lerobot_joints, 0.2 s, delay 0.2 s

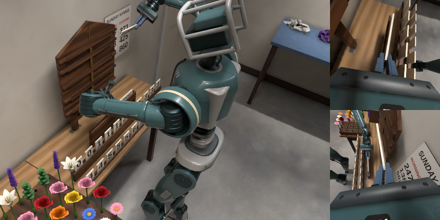R joints 111 63 -110 72 -29 73 -100, 545 -315 478, 22 78 -59, 94 0 34, 5. L joints 79 15 -121 74 -41 23 -69, 475 -61 141, 0 -68 -73, -100 0 0, 9. Torso joints 479. Base. Camera -184 901 1212, 27 -68 -68, -87 -47 13
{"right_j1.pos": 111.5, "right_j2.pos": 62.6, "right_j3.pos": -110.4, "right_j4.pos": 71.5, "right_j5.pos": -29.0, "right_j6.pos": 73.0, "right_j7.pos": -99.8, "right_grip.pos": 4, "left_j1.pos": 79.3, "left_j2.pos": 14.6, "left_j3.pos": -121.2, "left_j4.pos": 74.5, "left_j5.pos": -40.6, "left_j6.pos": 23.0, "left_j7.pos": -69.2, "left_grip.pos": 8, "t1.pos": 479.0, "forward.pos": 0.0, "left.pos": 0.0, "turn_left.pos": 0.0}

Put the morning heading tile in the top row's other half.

{"right_j1.pos": 111.5, "right_j2.pos": 62.7, "right_j3.pos": -110.4, "right_j4.pos": 71.5, "right_j5.pos": -29.0, "right_j6.pos": 73.1, "right_j7.pos": -99.7, "right_grip.pos": 0, "left_j1.pos": 80.7, "left_j2.pos": 14.7, "left_j3.pos": -122.0, "left_j4.pos": 75.6, "left_j5.pos": -39.6, "left_j6.pos": 22.7, "left_j7.pos": -68.9, "left_grip.pos": 0, "t1.pos": 478.4, "forward.pos": -0.2, "left.pos": -0.2, "turn_left.pos": 0.0}
